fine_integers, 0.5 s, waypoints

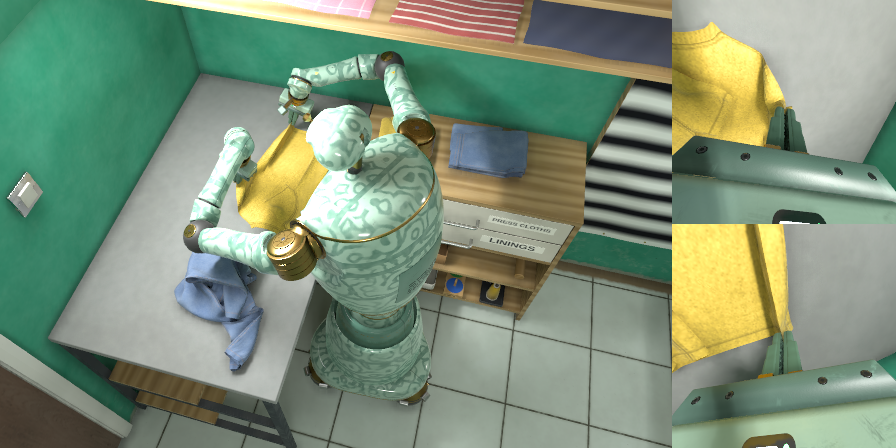R 608 -242 52, 23 9 -97, 91 34 25, 2. L 525 82 104, 25 4 -97, 95 18 25, 3. Base. Camera -455 635 1501, 38 -38 -84, -74 -68 -2
60752,-24238,5207,16951,24604,3093,227,52512,8220,10376,18931,22794,2801,290,0,0,0

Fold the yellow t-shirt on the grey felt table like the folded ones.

58111,-25284,5571,16562,24036,4184,225,46010,5778,11290,16600,23894,4317,224,7,3,0
